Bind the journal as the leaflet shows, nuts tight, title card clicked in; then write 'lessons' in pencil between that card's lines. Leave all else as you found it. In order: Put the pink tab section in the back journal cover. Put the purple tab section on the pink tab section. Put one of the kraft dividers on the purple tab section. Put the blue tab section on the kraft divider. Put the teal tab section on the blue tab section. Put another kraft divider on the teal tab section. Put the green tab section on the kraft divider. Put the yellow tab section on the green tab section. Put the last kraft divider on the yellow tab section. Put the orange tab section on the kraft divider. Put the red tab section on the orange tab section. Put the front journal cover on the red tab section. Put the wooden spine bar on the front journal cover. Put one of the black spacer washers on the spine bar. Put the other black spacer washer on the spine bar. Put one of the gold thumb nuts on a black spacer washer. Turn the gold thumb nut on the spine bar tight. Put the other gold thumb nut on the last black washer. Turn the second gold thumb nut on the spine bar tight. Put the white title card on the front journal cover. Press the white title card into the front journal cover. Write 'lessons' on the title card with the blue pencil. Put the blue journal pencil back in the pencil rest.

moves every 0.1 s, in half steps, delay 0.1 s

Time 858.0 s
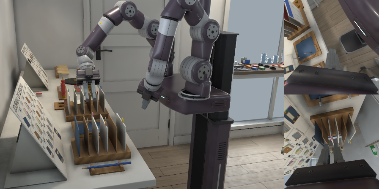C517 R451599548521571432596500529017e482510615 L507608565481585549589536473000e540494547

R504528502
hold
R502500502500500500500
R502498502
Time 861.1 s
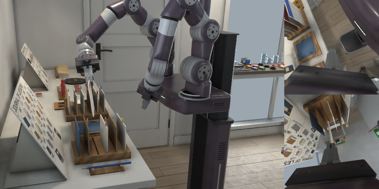C517 R451578548520559422598482512003e487502621 L507608565481585549589536473000e540494547

R502490557475540453500
R513506554477540453500
R521516552477538453500
R527524551477538453500
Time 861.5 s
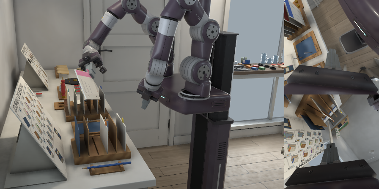C517 R450576560511537408586451491003e486501630 L507608565481585549589536473000e540494547

R531532551477538453500
R535538550476536455500
R537544552476538455500
R537548550476538455500
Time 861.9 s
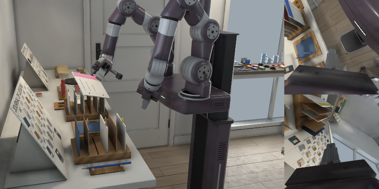C517 R457582571493518402560422481003e482506634 L507608565481585549589536473000e540494547

R537550550476538455500
R533554552478536456500
R527552549480532460500
R522550542481528466500e443600506 Le502500500
